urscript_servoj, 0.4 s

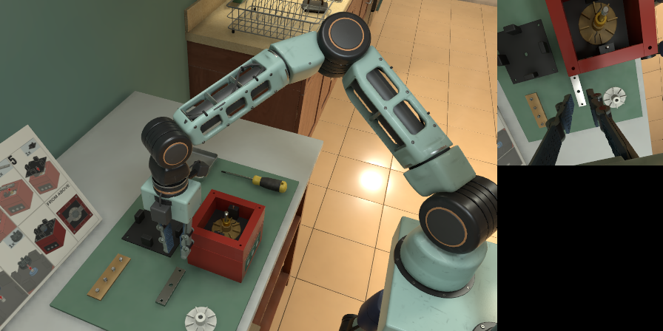R joints 32 57 71 99 -59 69 -35, 527 123 142, 1 0 -100, -100 0 -1, 28. Torso joints 430. Base. Camera 223 575 855, 24 -70 -67, -93 -36 5
servoj([0.5552, 1.0033, 1.2382, 1.7204, -1.0268, 1.2021, -0.6037])
rq_move(204)
set_torso([0.430])
set_base([0.000, 0.000, 0.0000])

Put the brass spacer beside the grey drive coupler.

servoj([0.8829, 0.8779, 1.3984, 1.8924, -0.9290, 1.2354, -0.7433])
